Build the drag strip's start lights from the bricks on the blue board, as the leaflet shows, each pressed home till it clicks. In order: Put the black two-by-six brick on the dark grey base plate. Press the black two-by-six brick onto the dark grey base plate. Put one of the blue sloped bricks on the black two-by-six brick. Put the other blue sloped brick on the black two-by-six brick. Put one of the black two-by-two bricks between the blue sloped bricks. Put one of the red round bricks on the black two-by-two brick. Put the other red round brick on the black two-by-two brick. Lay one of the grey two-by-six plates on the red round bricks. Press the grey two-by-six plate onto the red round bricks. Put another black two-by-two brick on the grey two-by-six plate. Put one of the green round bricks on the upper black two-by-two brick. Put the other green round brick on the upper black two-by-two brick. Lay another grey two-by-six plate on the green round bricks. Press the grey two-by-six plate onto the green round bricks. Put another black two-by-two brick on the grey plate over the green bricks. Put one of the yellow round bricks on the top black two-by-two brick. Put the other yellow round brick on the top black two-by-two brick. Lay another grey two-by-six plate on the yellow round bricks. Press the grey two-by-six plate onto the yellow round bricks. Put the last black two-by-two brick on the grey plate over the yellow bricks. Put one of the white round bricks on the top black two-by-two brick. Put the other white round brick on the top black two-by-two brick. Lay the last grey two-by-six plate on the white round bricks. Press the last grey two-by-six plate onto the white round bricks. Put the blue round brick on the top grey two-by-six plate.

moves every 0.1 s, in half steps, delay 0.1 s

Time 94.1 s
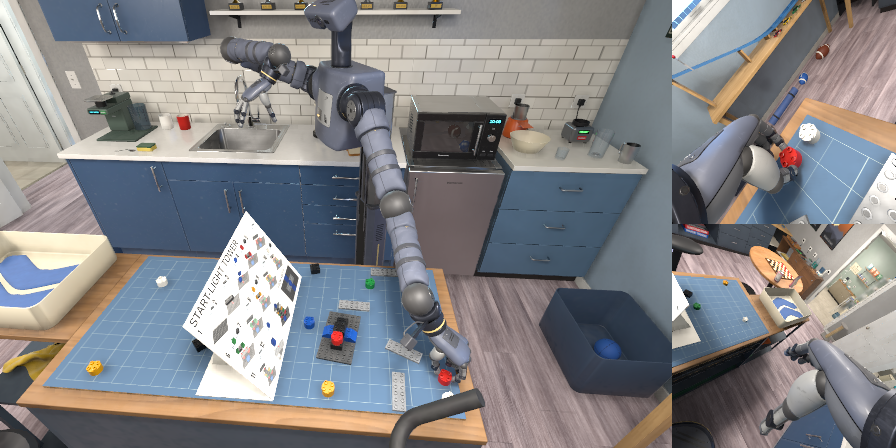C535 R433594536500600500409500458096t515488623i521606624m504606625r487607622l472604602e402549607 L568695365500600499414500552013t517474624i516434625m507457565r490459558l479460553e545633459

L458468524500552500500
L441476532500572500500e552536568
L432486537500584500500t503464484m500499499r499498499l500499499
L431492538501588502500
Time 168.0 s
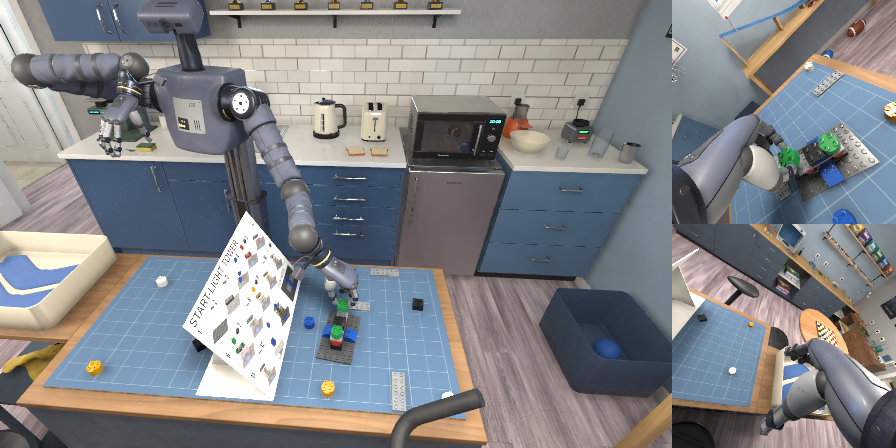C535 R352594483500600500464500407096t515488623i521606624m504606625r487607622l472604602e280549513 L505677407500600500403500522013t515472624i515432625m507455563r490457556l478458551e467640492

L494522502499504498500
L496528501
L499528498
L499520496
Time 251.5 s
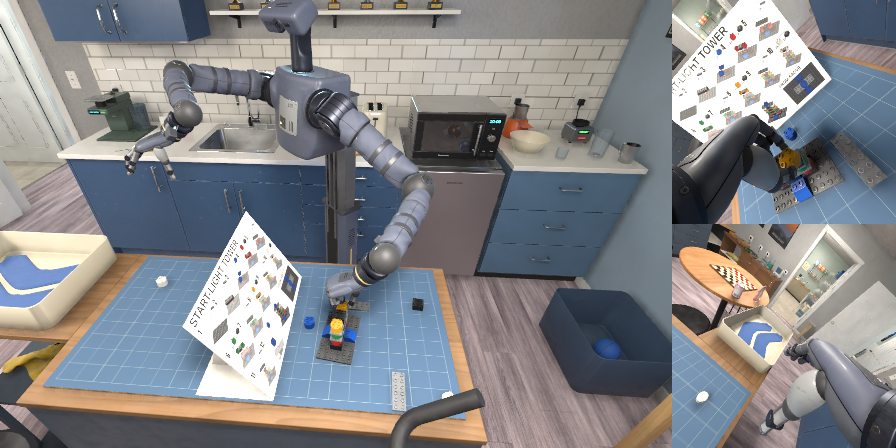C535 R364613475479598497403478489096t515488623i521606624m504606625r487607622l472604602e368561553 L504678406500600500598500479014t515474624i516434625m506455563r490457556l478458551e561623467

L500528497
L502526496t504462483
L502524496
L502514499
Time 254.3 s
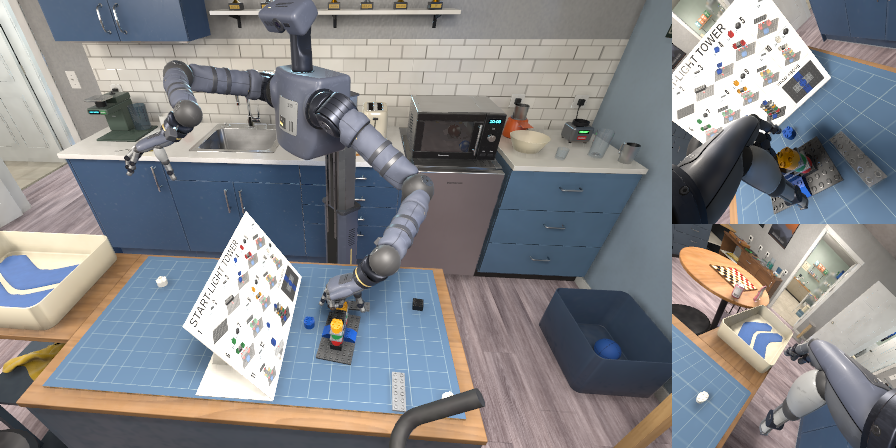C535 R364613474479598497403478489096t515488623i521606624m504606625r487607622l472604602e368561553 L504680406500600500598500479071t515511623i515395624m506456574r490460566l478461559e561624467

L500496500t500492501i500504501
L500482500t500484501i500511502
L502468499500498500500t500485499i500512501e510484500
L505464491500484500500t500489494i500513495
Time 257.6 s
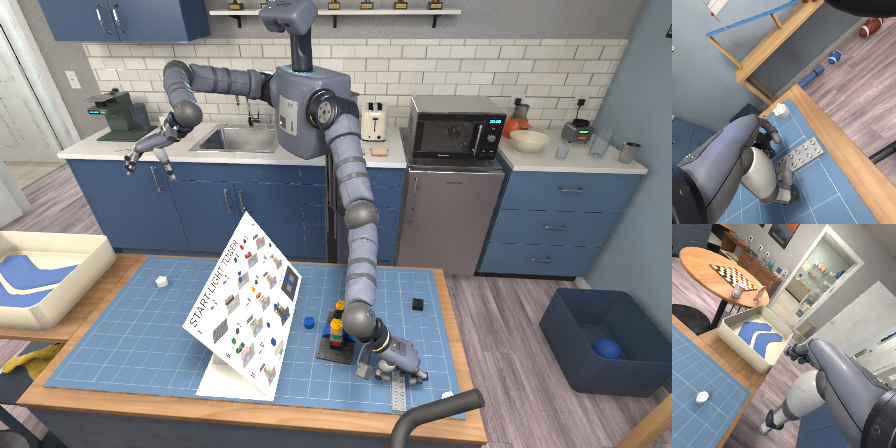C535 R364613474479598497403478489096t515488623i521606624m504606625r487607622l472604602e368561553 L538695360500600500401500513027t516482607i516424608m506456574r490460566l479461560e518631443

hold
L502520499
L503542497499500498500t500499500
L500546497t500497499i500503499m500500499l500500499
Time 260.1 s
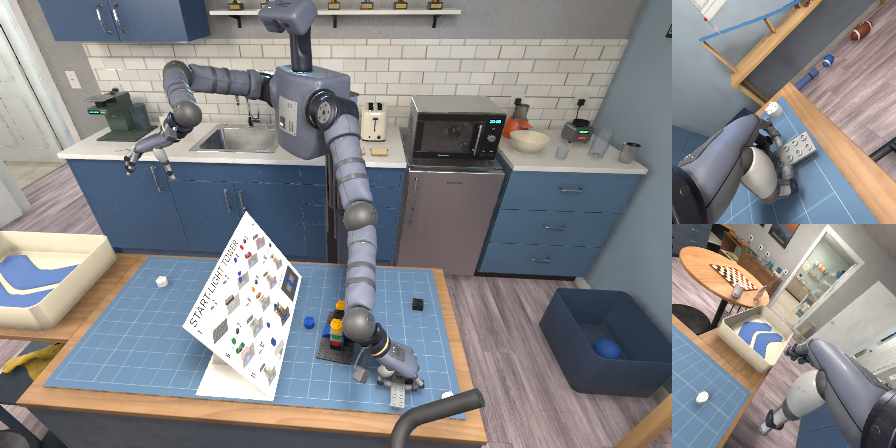C535 R364613474479598498403479489096t515488623i521606624m504606625r487607622l472604602e368561553 L538698359500600500402501522015t517475607i518434608m506456564r490459557l479459552e518632443

L496460511498574501500
L494468512500584500500m500499499r500499499l500499499
L492474512500586500500e589492556
L489476512500586503500
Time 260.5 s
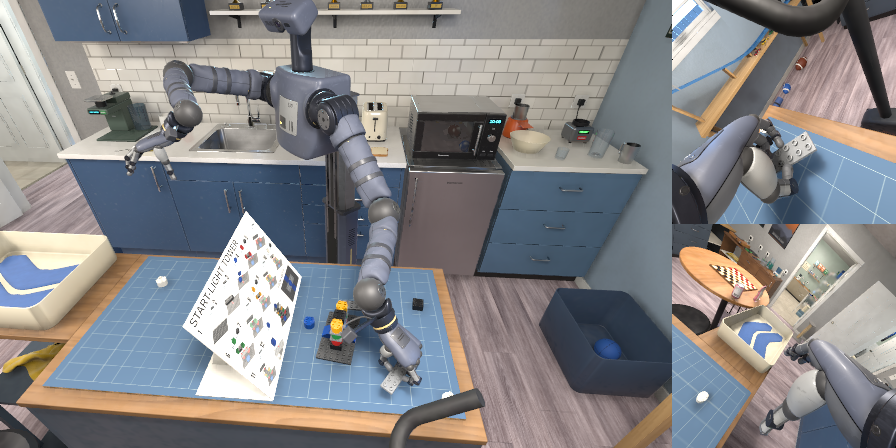C535 R364613474479598497403479489096t515488623i521606624m504606625r487607622l472604602e368561553 L537690362500600500428500569016t517475607i518434608m506455563r490458556l478458551e536638457

L486476514500586503500
L482476519498586501500
L476474524498586501500
L467472529498586501500
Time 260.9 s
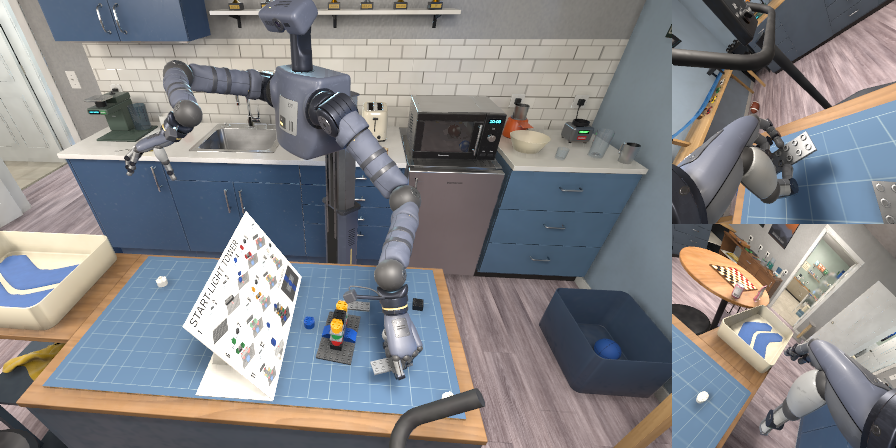C535 R364613474479598497403479489096t515488623i521606624m504606625r487607622l472604602e368561553 L534685366499600500485500599016t517475607i518434608m506455562r490458556l478458551e552633466

L459470535500586503500
L451468542501586502500
L444468548498586501500
L442470552498586501500
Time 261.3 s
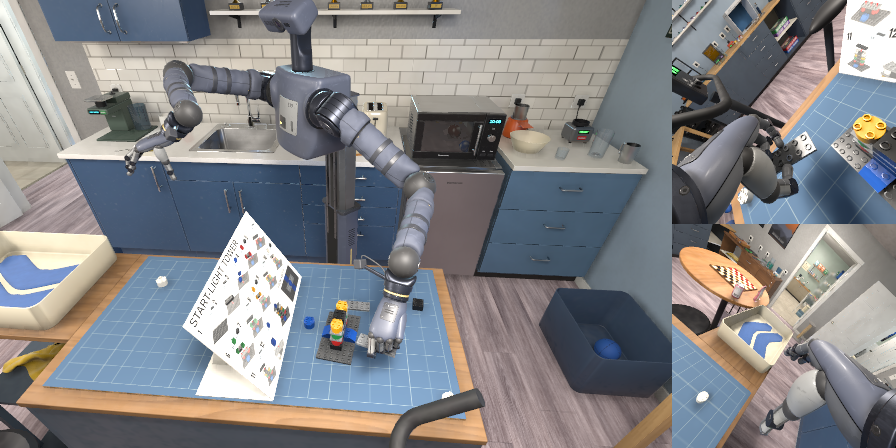C535 R364613474479598497403478489096t515488623i521606624m504606625r487607622l472604602e368561553 L524679374499600500547500588016t517475607i518434608m506455562r490458556l478458551e563623469

L445472552501588502500
L449476551501588502500
L451480550501586502500
L452484552502584499500
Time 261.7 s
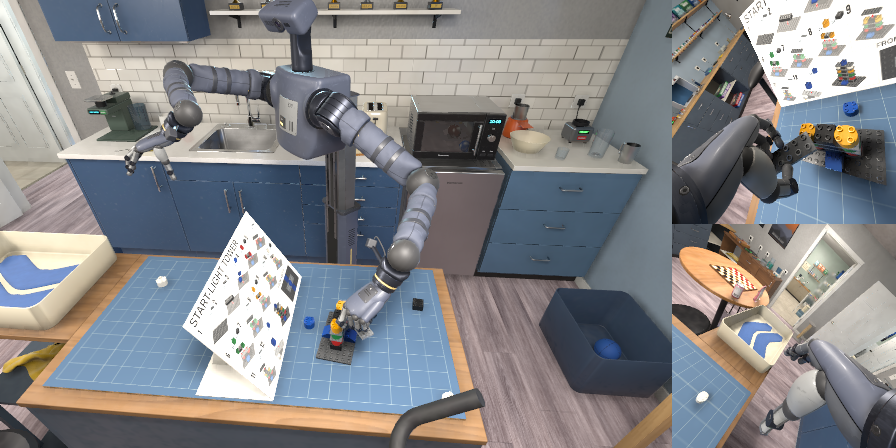C535 R364613475479598497403478489096t515488623i521606624m504606625r487607622l472604602e368561553 L513673386499600499591501541016t517475607i518434608m506455562r490458556l478458551e564619467

L455486549502584499500
L463496543501572502500
L474508531501552502500
L485510517502530499500
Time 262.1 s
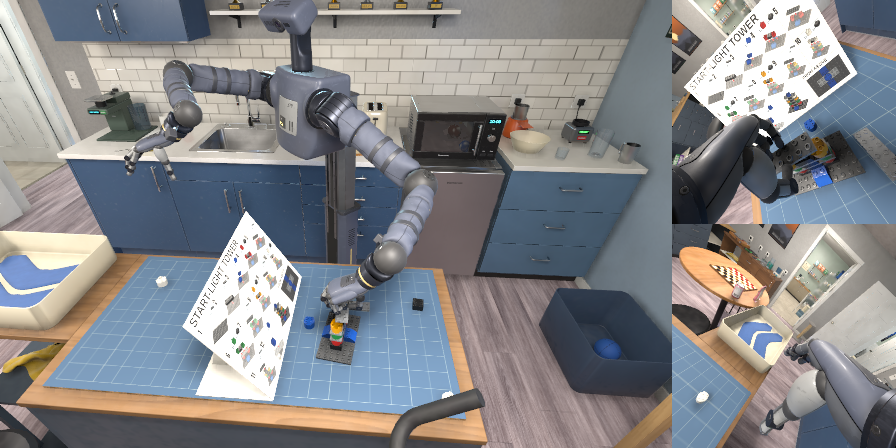C535 R364613474479598497403478489096t515488623i521606624m504606625r487607622l472604602e368561553 L504671396499600500599501486016t517475607i518434608m506455562r490458556l478458551e561617461

L495504507
hold
hold
hold
hold
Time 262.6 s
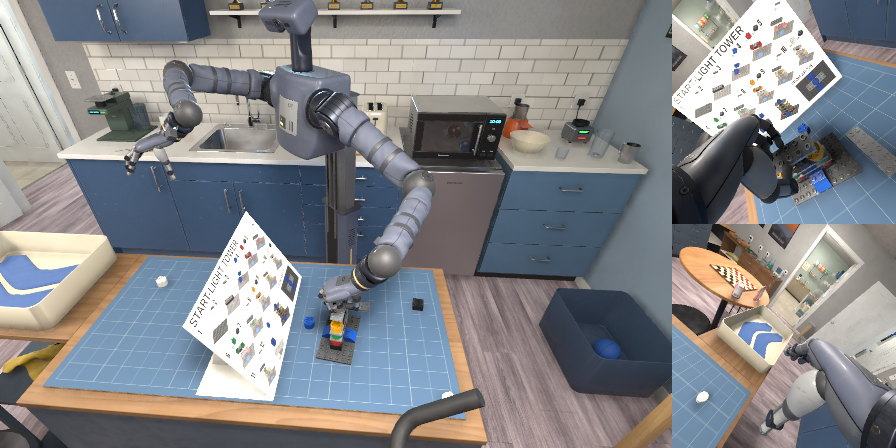C535 R364613474479598497403478489096t515488623i521606624m504606625r487607622l472604602e368561553 L503672398500600500597500478016t517475607i518434608m506455562r490458556l478458551e559616458

hold
L498512501503500500500
L497524503504498499500
L497528503
L498526501502500499500
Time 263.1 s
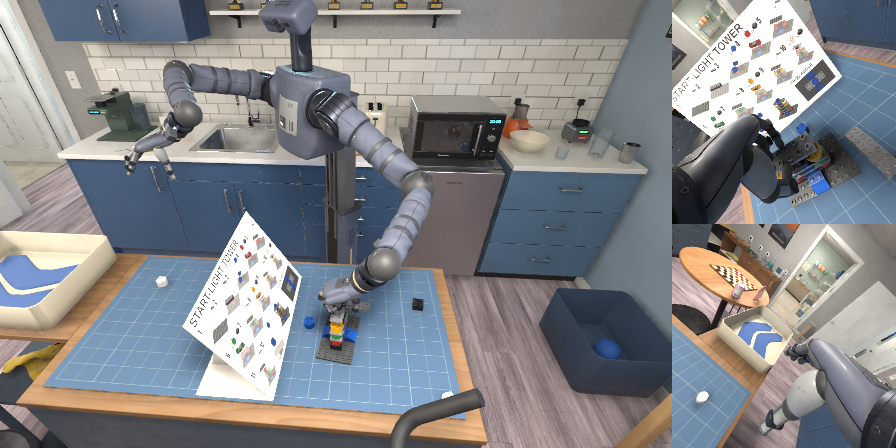C535 R364613474479598497403478489096t515488623i521606624m504606625r487607622l472604602e368561553 L502675398500600502598500478016t517475607i518434608m506455562r490458556l478458551e559617458

L500520500e496500495
L500514500e500498500
hold
hold
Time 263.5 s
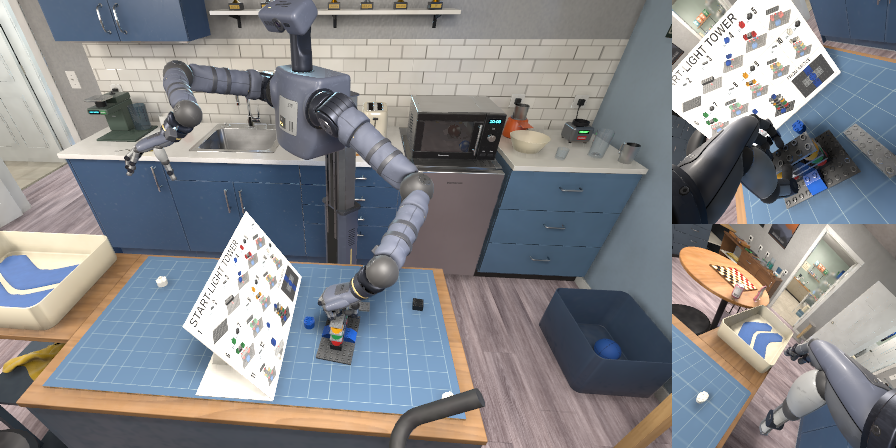C535 R364613474479598497403479489096t515488623i521606624m504606625r487607622l472604602e368561553 L502679398501600503598500478016t517475607i518434608m506455562r490458556l478458551e558618457

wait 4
L500506500
L500510500
L500514500
L500516500
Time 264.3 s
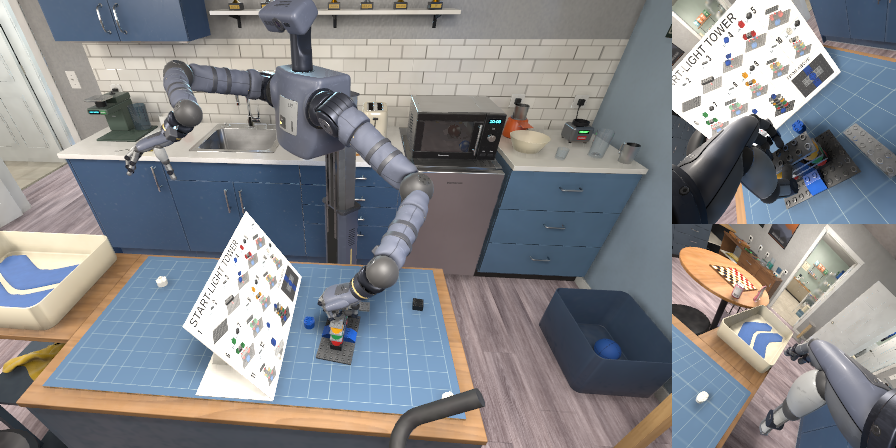C535 R364613475479598497403478489096t515488623i521606624m504606625r487607622l472604602e368561553 L502680398500600502598500478016t517475607i518433608m506455562r490458556l478458551e557618457

L500514500
L501510502t501489496i501511496r500499500
Lt500496499i500504499r500499500
Lt500501500i500499500r500501500
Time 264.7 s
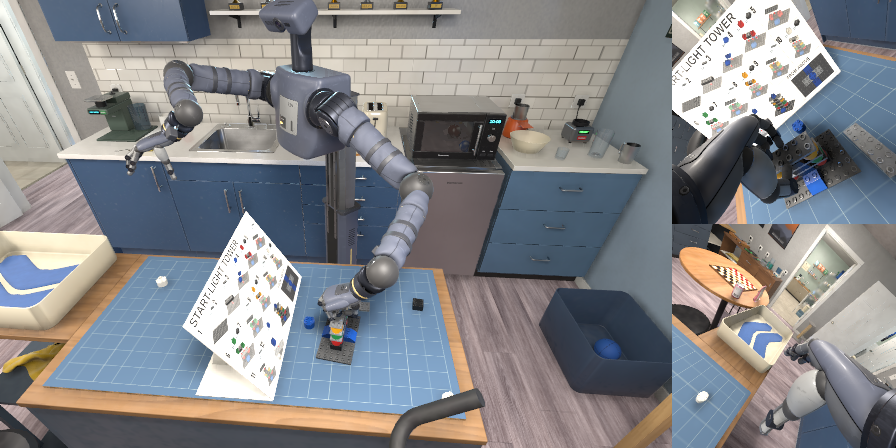C535 R364613475479598497403478489096t515488623i521606624m504606625r487607622l472604602e368561553 L502680398500600502598500478016t517475607i518433608m506455562r490458556l478458551e557618457

Lt500503500i500498500r500501500
Lt500504501i500497500
Lt500505501i500496500
Lt499505500i499493500m500501505r500500503l500502504
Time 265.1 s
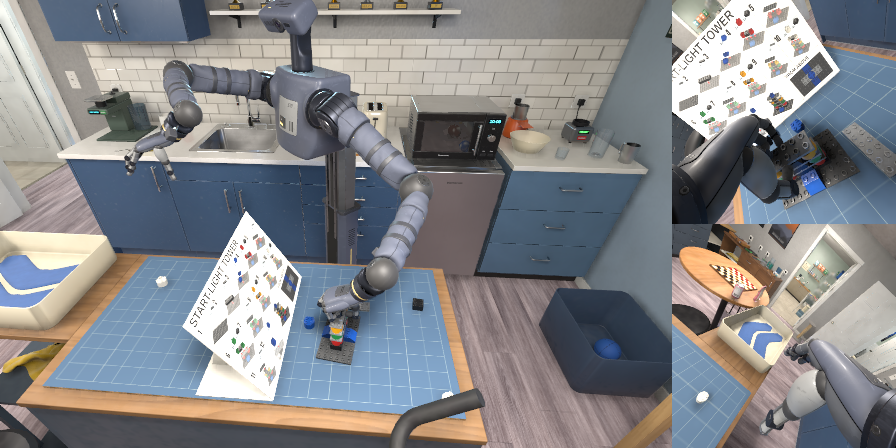C535 R364613474479598497403479489096t515488623i521606624m504606625r487607622l472604602e368561553 L502681398501600503598500478020t517478607i518431608m506455562r490458556l478458551e557619457

Lt499503499i499495500m500502507r500501504l500501503
L500498500t499501499m500501508r500501507l501502506
Lm500500506l501500503
L500496500t499503501i499496501m500500505r500501504l500500503
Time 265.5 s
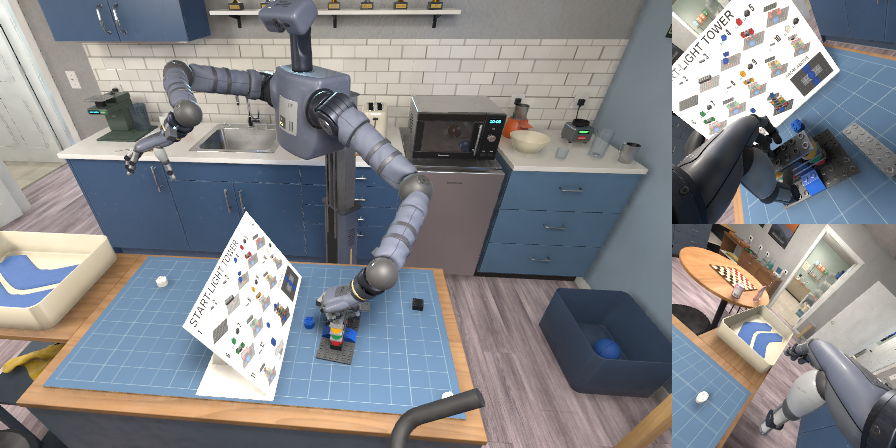C535 R364613475479598497403478489096t515488623i521606624m504606625r487607622l472604602e368561553 L502681398501600503598500478026t516482607i517425608m506456569r490459560l478460554e557618457

L500478500t499509509i499491511r500500502l500500502
L498460501t499509512r500500502
L498452501t499507509r500500502
L504458505i499497503l500500501
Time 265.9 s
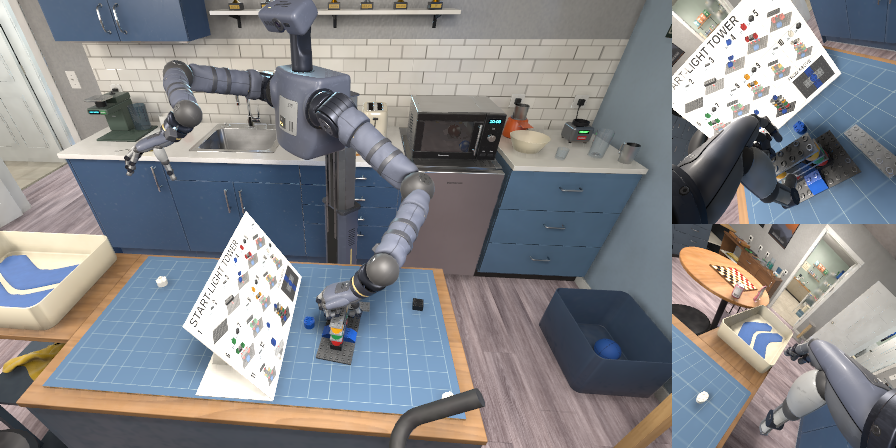C535 R364613474479598497403478489096t515488623i521606624m504606625r487607622l472604602e368561553 L502677398501600502598500478038t515489615i516416617m506456574r490459565l478460558e558617457

L522476511498500501500t499501501
L542494520t500501501
L557502529497500500500l501501501
L559502529497500500500t500502502i500499502e528502544
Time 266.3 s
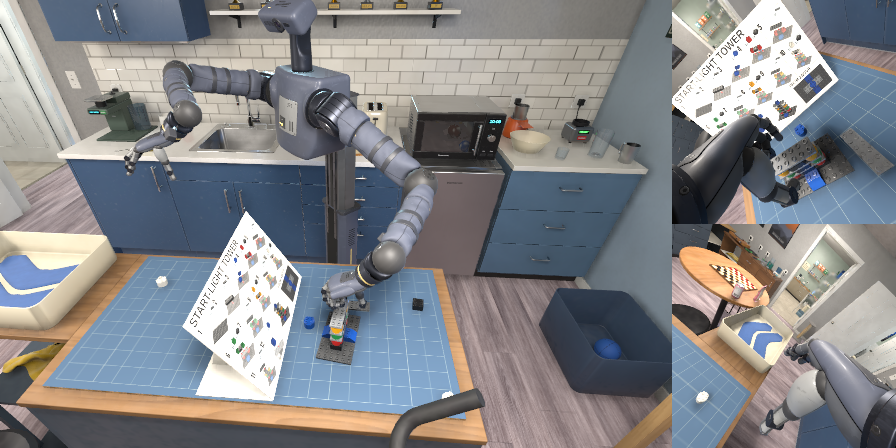C535 R364613474479598498403479489096t515488623i521606624m504606625r487607622l472604602e368561553 L507671400500600502598500478042t515492619i515413620m506456574r490460566l478460559e562616461

L538502518t500502502
hold
L497500500500500500500
hold
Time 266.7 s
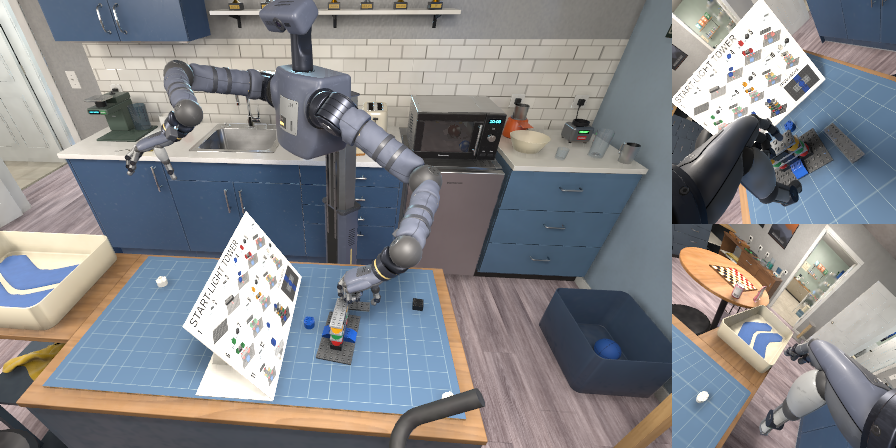C535 R364613475479598497403478489096t515488623i521606624m504606625r487607622l472604602e368561553 L515671404500600500598500478045t515495621i515412622m506456574r490460566l479461560e565617467

hold
hold
L498510501
L496522501
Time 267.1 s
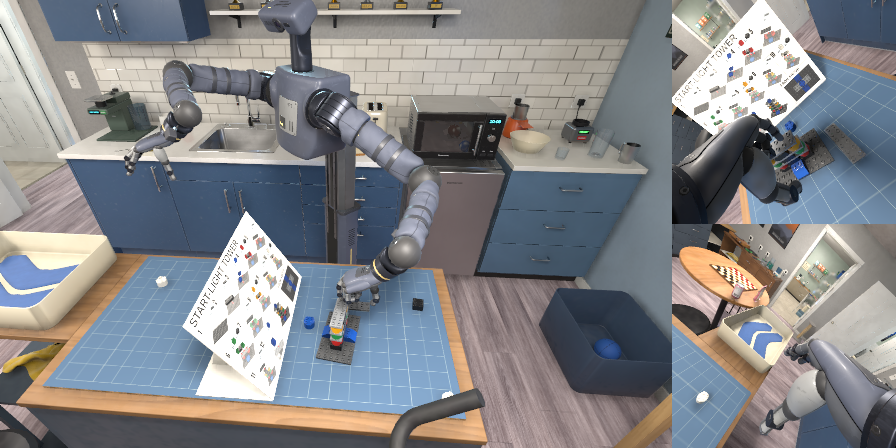C535 R364613474479598498403479489096t515488623i521606624m504606625r487607622l472604602e368561553 L515671404500600500598500479045t515495621i515412622m506456574r490460566l479461560e565617467

L497532500
L503538497
L506538498i500499500
L507544497
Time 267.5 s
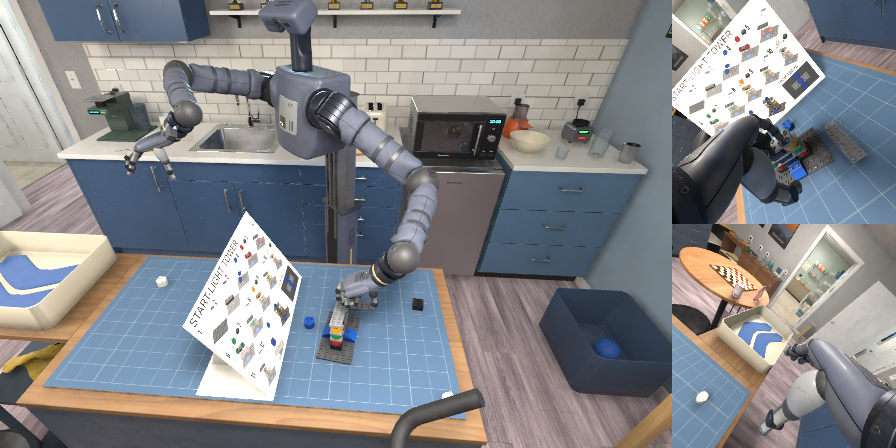C535 R364613475479598497403478489096t515488623i521606624m504606625r487607622l472604602e368561553 L514675404498600500598502478045t515495621i515413621m506456574r490460566l479461560e564619467

L508544494i500498502
L508540494
L505526496i501498503
L502512499
